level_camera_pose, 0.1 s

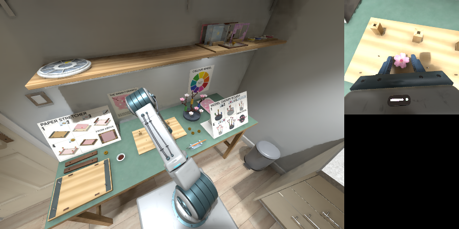R -144 778 571, -47 76 46, 71 1 70, 52. Camera 812, 0 69 73, 100 0 0
R464695393453576546571501570052

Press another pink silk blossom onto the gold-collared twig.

R464695393453575546571501570052
